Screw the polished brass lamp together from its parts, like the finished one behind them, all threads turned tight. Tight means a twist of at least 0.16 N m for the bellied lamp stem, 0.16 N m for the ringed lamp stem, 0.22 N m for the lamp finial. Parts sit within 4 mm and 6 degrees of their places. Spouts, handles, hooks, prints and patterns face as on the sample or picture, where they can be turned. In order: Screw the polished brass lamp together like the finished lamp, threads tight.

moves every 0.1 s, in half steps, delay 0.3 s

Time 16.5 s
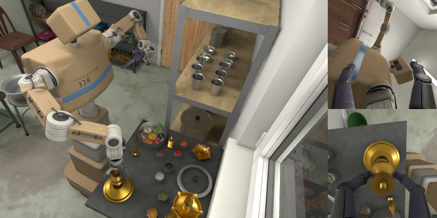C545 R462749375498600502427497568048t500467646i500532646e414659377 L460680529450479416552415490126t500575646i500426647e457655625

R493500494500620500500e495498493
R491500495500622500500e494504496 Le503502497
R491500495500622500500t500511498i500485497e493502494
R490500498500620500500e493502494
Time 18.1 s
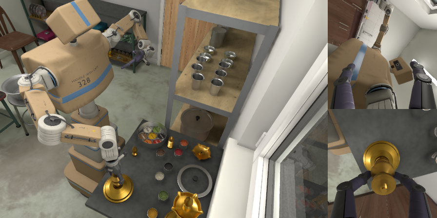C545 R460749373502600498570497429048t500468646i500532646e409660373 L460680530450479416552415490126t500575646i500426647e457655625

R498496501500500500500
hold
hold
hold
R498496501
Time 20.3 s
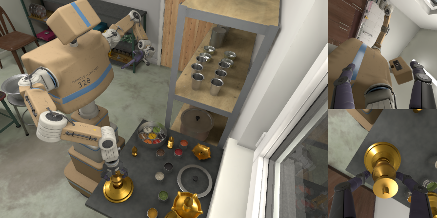C545 R460750373502600501591498542059t500462646i500538647e410655374 L460680530450479416553416490126t500575646i500426647e457656625

R500498500498388501500i500499500e512504508
R497498499498386501500
R498498501500384500500e510504507
R498498501500384500500
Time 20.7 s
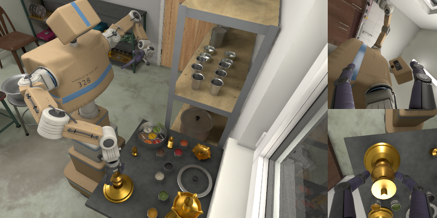C545 R460750373501600501532498595059t500462646i500537647e412653375 L460679530450479416552415490126t500575646i500426647e457655625

R498498501499386498500e504504505
R498498501499388498500e504506505
R498496501499386498500e503504503
R500496500499386498500e507498506
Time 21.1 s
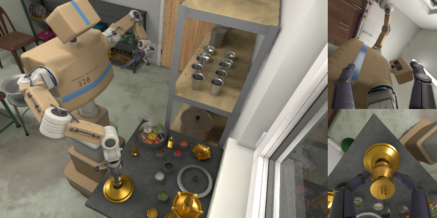C545 R461750374500600501452499588059t500462646i500537647e413653376 L460680529450479416552415490126t500575646i500426647e457656625

R498500501500386500500e505508502
R497498499500386500500
R496498500499386498500e501502502
R498496501499388498500e499502498
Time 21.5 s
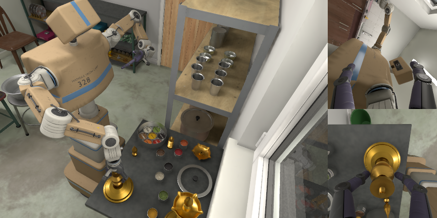C545 R461750374499600501403499524058t500462646i500537647e413654377 L460680529450479416553415490126t500575646i500426647e457655625

R496498500500392500500
R497498499500410500500e503502501
R497496499500434500500
R497498499500464500500
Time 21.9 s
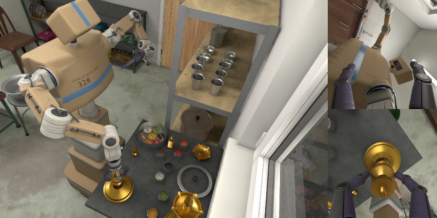C545 R461750374499600500417499445058t500462646i500537647e413653377 L460680529450479416553416490126t500575646i500426647e457656625

R497498499
hold
hold
Rt500505500i500495500
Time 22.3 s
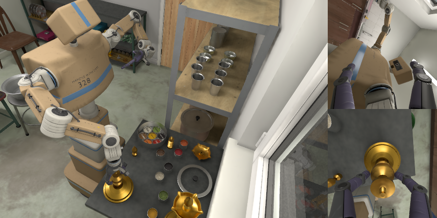C545 R461750374500600500438499422058t500462646i500537647e413653377 L460680530450479416552415490126t500575646i500426647e457656625

R497498499500506500500
R497498499500518500500t500505500i500495500
R497498499500532500500t500504499i500494499
R497498499500554500500t500513497i500480495
R497498499500576500500t500522494i500468490
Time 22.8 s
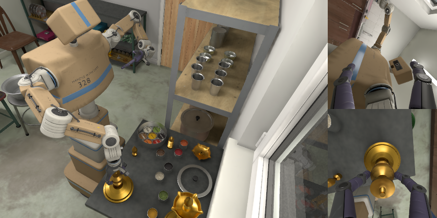C545 R461750374499600500435499424053t500465646i500534647e413653377 L460680530450479416552415490126t500575646i500426647e457656625

R496498500500596500500t500523493i500466488
R496498500499606498500i500467489
R496498500499612498500t500521495i500471491
R497498499500614500500t500519495i500473492e504514500
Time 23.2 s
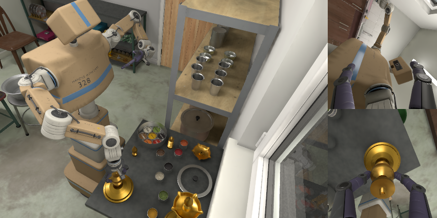C545 R461750374499600500409499459049t500467646i500532646e413656376 L460680529450479416552415490126t500575646i500426647e457656625

R497498499500612500500t500518496i500474493
R498498501500612500500t500517496i500475493e504502505
R496498500500614500500t500516496i500476494e505496502
R497498499500616500500i500477494e504496505
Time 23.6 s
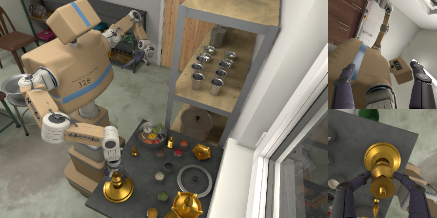C545 R461750374500600500407500538049t500467646i500532646e412660375 L460679530450479416552415490126t500575646i500426647e457656625

R497498499500614500500e503500503
R497498499500612500500
R497498499500612500500e503502501
R497498499499614498500 Le506500499
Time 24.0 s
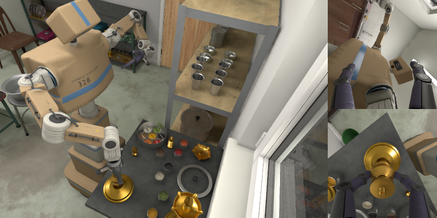C545 R461750374500600500466500594049t500467646i500533646e412659375 L460680530450479416553416490126t500575646i500426647e457656625

R496498502499614498500e500496500
R497498499500614500500
R497498499500614500500e505504502
R497498499500614500500e505500502
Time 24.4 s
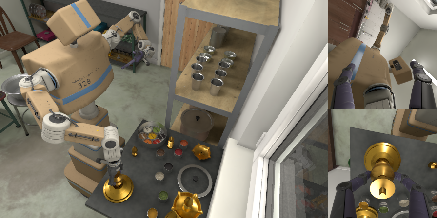C545 R461750374500600500546500589049t500467646i500533646e411659375 L460679530450479416552415490126t500575646i500426647e457655625

R497498499500614500500e505502502
R497498499500614500500e505502502
R497498499500614500500e504496505
R497498499500610500500
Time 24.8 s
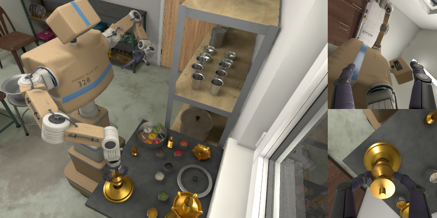C545 R461750374500600500596500527049t500467646i500533646e411660375 L460680530450479416553415490126t500575646i500426647e457656625

R497498499500592500500
R497498499500566500500t500515496i500478494
R497498499500536500500
hold
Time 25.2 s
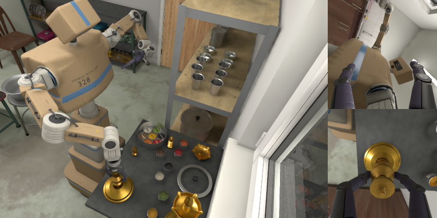C545 R461750374500600500586500450049t500467646i500532646e411660375 L460680530450479416552415490126t500575646i500426647e457655625

R496498500500502500500t500516496i500477494
hold
hold
R496498500500498500500t500513497i500482496
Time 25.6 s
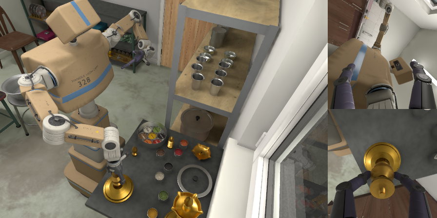C545 R461750374500600500573500431049t500467646i500532646e411661375 L460680529450479416552415490126t500575646i500426647e457655625

R496498500500494500500t500504499i500494499
R496498500500480500500t500499500i500501500e505492502
R497498499500462500500t500497500i500503500
R497498499500436500500t500497500i500503500
R498496501502414499500
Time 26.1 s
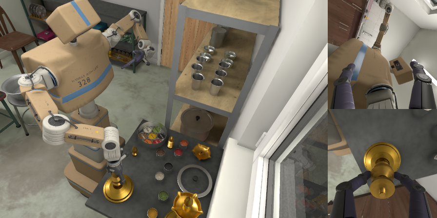C545 R461750374500600500575500434051t500466646i500533646e411661375 L460680530450479416553415490126t500575646i500426647e457656625

R496498502502396499500
R497498499500386500500e510476507
R497498499500378500500i500501500
R498498501500378500500
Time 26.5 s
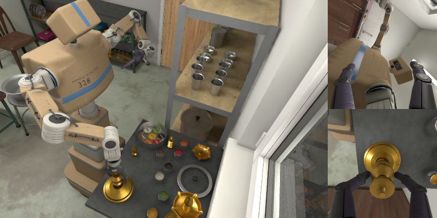C545 R461750374500600500598500478056t500463646i500536646e412658375 L460680529450479416552415490126t500575646i500426647e457656625

R496498502500380500500
R497496499500380500500e503502501
R497498499502378499500
R496500500502378499500e502502499
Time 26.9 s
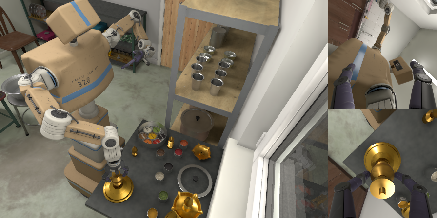C545 R461751374500600500585500553057t500463646i500536646e413654376 L460680530450479416552415490126t500575646i500426647e457655625

R496498500500378500500e503504501
R497498499500380500500
R497498499500380500500e506498504
R498494501499378498500e504498505
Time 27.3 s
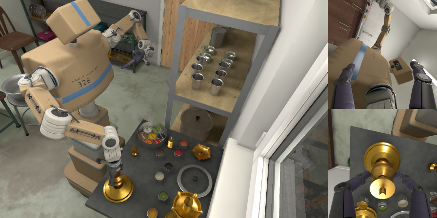C545 R461750374500600501502499600057t500463646i500537646e413654376 L460679529450479416552415490126t500575646i500426647e457655625

R496498502499380498500e501508502
R496500500500376500500
R497498499500376500500e503504501
R497496499500378500500
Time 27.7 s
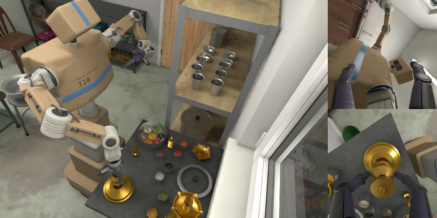C545 R461750374500600500425500566057t500463646i500537646e413654376 L460679530450479416552415490126t500575646i500426647e457655625

R496498500500378500500e503502503
R497498499500382500500e502502499
R497498499500402500500e502506499
R497498499500428500500
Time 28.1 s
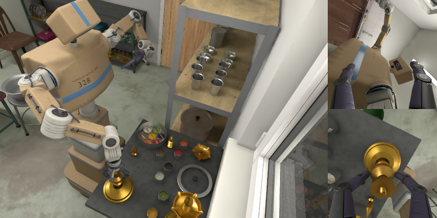C545 R461750374499600500401499483057t500463646i500537646e413653377 L460680529450479416553415490126t500575646i500426647e457656625

R497498499502460499500
R496498502502486499500
hold
R497498499
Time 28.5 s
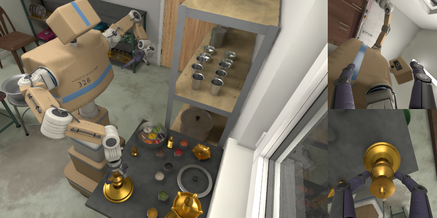C545 R461750374499600500428499430057t500463646i500537646e413654377 L460679529450479416552415490126t500575646i500426647e457655625

hold
Rt500505500i500495500
R497498499500502500500
R497498499500506500500
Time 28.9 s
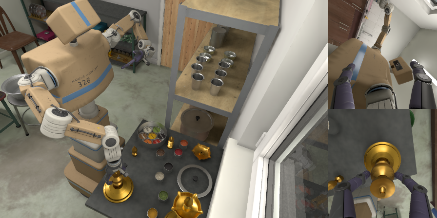C545 R461750374500600500433500426057t500463646i500537646e413654377 L460680530450479416552415490126t500575646i500426647e457656625

R497498499500516500500t500504499i500494499
R496498500500532500500t500513497i500481495
R496498500500554500500t500522494i500468490
R497498499500576500500t500524493i500465488
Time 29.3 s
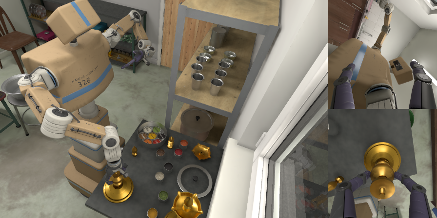C545 R461750374499600500432500427053t500465646i500534646e413654377 L460680530450479416552415490126t500575646i500426647e457656625

R497498499500594500500t500525493
R497498499498606501500t500523493i500468489
R497498499498610501500t500522494i500469490
R497498499500612500500t500520494i500471491e502514499
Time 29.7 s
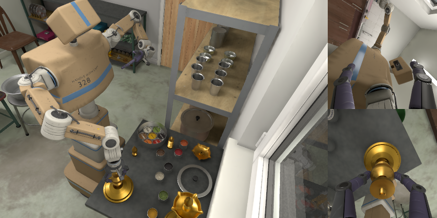C545 R461751374500600501406500465049t500467645i500532646e412657376 L460680529450479416552415490126t500575646i500426647e457656625

R497498499500614500500t500520495i500471492
R496498500500612500500t500519495i500472492e503502501
R496498500500612500500e504498500
R497498499500614500500t500518495i500473492e505498502
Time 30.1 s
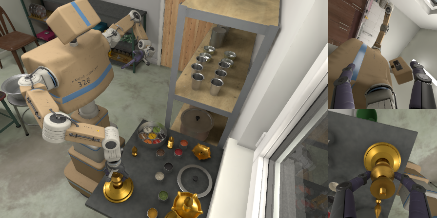C545 R461751374500600500410500543049t500467645i500533646e412660375 L460680530450479416553416490126t500575646i500426647e457656625

R497498499500612500500e503500503
R497498499500612500500
R497498499500612500500e502500504
R497498499500612500500
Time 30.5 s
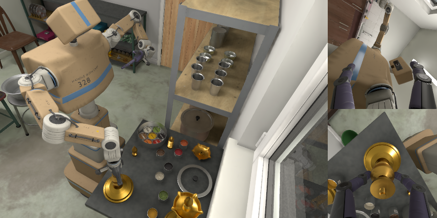C545 R461751374500600500470500595049t500467645i500533646e412660375 L460680530450479416553416490126t500575646i500426647e457656625

R498498501500610500500e503500503
R497498499500614500500e505498502
R497498499500614500500e503498503
R497498499500614500500e503496503
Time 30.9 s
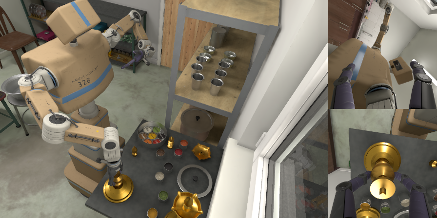C545 R461751374500600500539500592049t500467645i500533646e412660375 L460680530450479416553415490126t500575646i500426647e457656625

R497498499500612500500
R497498499500614500500e503504501
R497498499500612500500e503498503
R497498499500608500500
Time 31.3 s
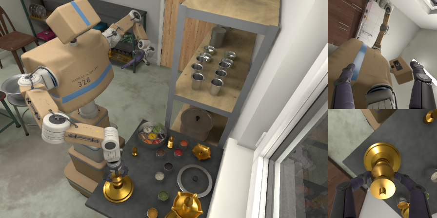C545 R461751374500600500594500534049t500467645i500533646e412660375 L460680530450479416552415490126t500575646i500426647e457655625

R497498499500590500500
R497498499500566500500e505504502
R497498499500536500500
R497498499500514500500
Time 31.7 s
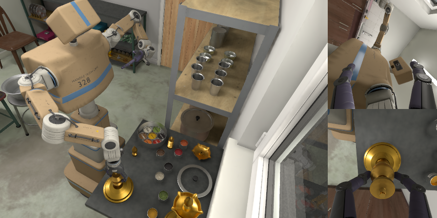C545 R461751374500600500585500448049t500467645i500533646e411661375 L460680530450479416552415490126t500575646i500426647e457655625

hold
hold
R497498499500496500500t500514497i500479495
R497498499500492500500t500505499i500493499
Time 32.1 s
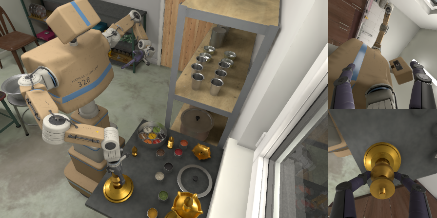C545 R461751374500600500571500429049t500467645i500533646e411661375 L460680530450479416552415490126t500575646i500426647e457655625

R497498499500482500500t500499500i500501500
R497498499500466500500t500497500i500503500
R496498500500442500500i500503500
R496498500500420500500
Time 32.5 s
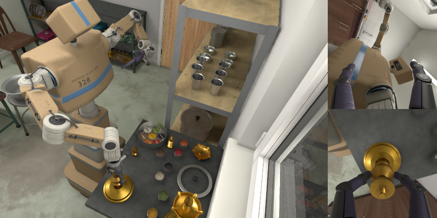C545 R461751374500600500572500431050t500466646i500533646e412661375 L460680530450479416552415490126t500575646i500426647e457655625

R496498500500402500500
R498498501500394500500
R496498502502390499500i500501500e507476506
R498496501502388499500t500499500
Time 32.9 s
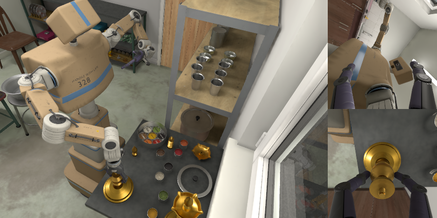C545 R461751374500600500596500473056t500463646i500536646e412659375 L460680529450479416552415490126t500575646i500426647e457655625

R496496500500388500500
R497498499500386500500e506498504
R497498499500388500500
R497498499500386500500e503508501
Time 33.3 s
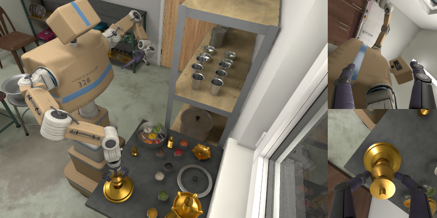C545 R461751374500600500587500550057t500463646i500536646e413654376 L460680529450479416553416490126t500575646i500426647e457656625

R498498501499386498500
R496500500500386500500e503506503
R497496499500388500500
R497498499500390500500e504502500
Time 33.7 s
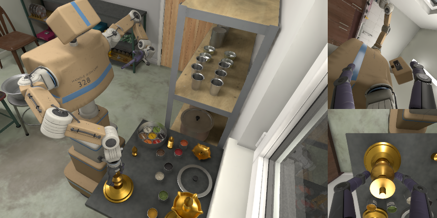C545 R461751374500600500523500597057t500463646i500536646e413654376 L460680529450479416553416490126t500575646i500426647e457656625

R497498499500388500500
R496498500500388500500e502502499
R498498501500386500500e503506501
R496498500500388500500
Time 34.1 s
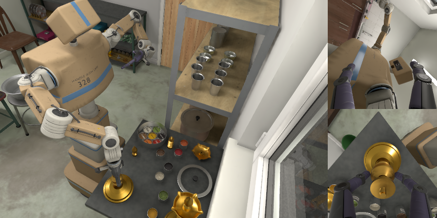C545 R461751374500600500453500588057t500463646i500536646e413654377 L460679530450479416552415490126t500575646i500426647e457655625

R497496499500388500500e503502501
R498496501500390500500
R497498499500386500500e503506501
R497498499502390499500
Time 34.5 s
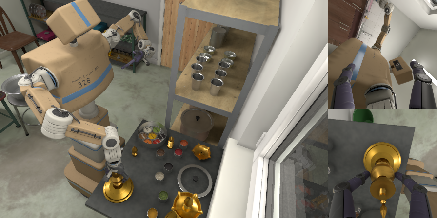C545 R461751374499600500401499516057t500463646i500536646e413654377 L460680529450479416553416490126t500575646i500426647e457656625

R496500500502410499500e502502499
R496498500500434500500
R497498499500464500500
hold
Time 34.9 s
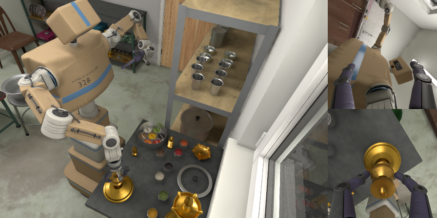C545 R461751374499600500419500441057t500463646i500536646e413654377 L460680529450479416552415490126t500575646i500426647e457655625

R497496499499498498500
hold
hold
R496498502500502500500t500505500i500495500
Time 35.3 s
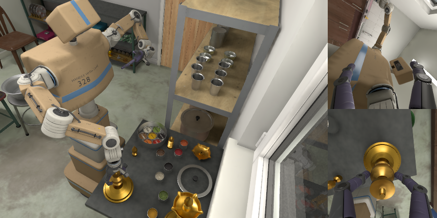C545 R461751374499600500435500424057t500463646i500536646e414654377 L460680530450479416553416490126t500575646i500426647e457655625

R496498502500506500500
R496498500500518500500
R497498499500532500500t500503500i500494500
R497498499500554500500t500513498i500480496
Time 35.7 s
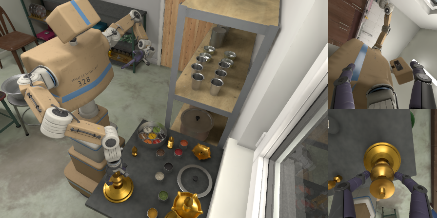C545 R461751374500600500434500425056t500463646i500536646e413653377 L460680529450479416552415490126t500575646i500426647e457655625

R497500499500576500500t500522494i500468490
R497500499500596500500t500524493i500465488
R496498500500608500500t500524493i500466488
R496500500500614500500t500521494i500469490
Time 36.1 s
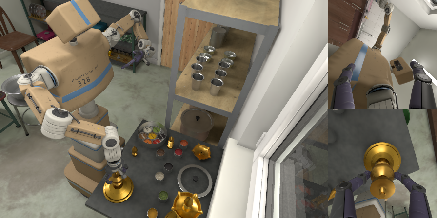C545 R461751374500600500415499448050t500466646i500533647e413656376 L460680530450479416552415490126t500575646i500426647e457655625

R497500499500616500500t500520495i500471491
R496498500500614500500t500518495i500473492e501508502
R496500500500612500500t500518496i500474493
R497500499500614500500t500517496i500475493e503504503
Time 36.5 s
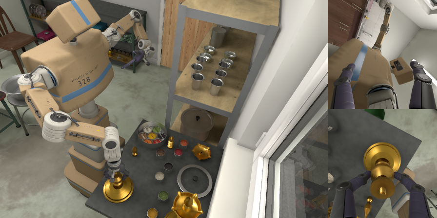C545 R461751374499600500403499524049t500467646i500533646e412660375 L460680530450479416552415490126t500575646i500426647e457655625

R497498499500614500500e503500503
R496500500500616500500i500476493e501500502
R497500499500614500500e502500504
R497500499500614500500
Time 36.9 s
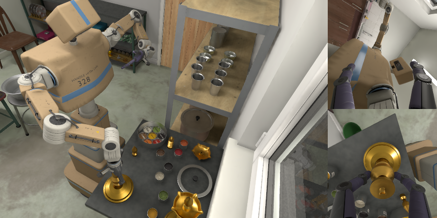C545 R461751374499600500451499587049t500467646i500533646e412660375 L460680530450479416553416490126t500575646i500426647e457655625

R496498500500616500500e503502501
R496500500500616500500e505496502
R497500499500614500500
R497498499500614500500e503500503
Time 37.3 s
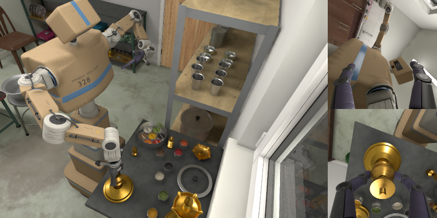C545 R461751374500600500521500598049t500467646i500533646e412661375 L460680530450479416552415490126t500575646i500426647e457655625

R497500499500614500500
R497500499500614500500e503500503
R497500499499610498500e504496500
R497500499500600500500
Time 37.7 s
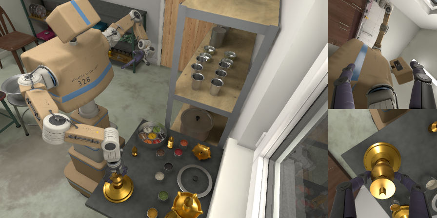C545 R461751374500600500592500540049t500467646i500533646e412661375 L460680530450479416553416490126t500575646i500426647e457655625

R497498499500586500500i500475493e503502503
R497500499500570500500
R497498499500554500500e502500504
R497498499500540500500
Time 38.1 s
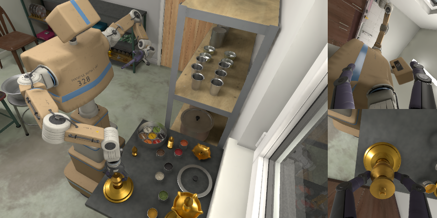C545 R461751374500600500594500466049t500467646i500533646e412660375 L460680530450479416552415490126t500575646i500426647e458655625

R497500499500528500500
R496500500500516500500
hold
hold
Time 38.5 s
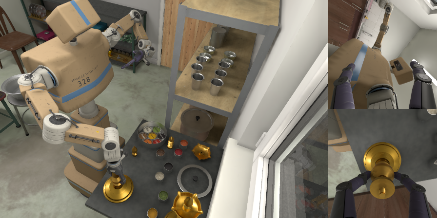C545 R461751374500600500577500436050t500467646i500533646e412660375 L460679529450479416552415490126t500575646i500426647e457655625

Rt500513497i500480495
R497498499t500505499i500493499
Rt500499500i500501500
Rt500497500i500503500
Rt500496500i500504500
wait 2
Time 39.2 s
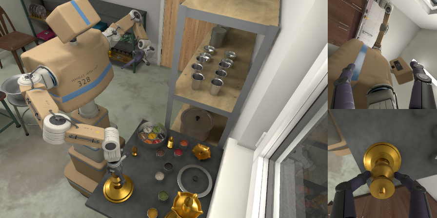C545 R461751374500600500573500431056t500463646i500535646e412661375 L460680529450479416552415490126t500575646i500426647e457655625

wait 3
R496496500i500501500
R496486502
R502474505
R512462517e515472513
R522458530499492498500e521464519
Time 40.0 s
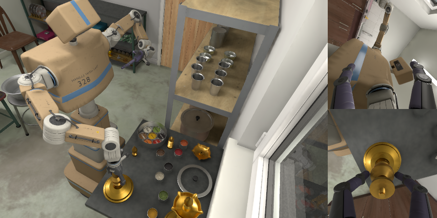C545 R461751374500600500573500431059t500462646i500537646e412661375 L460680529450479416552415490126t500575646i500426647e457655625

R530468537500458491500e514472516
R531482541501420487500e504478505
R531496541497398484500e504490505
R531502541494392481500e500498500
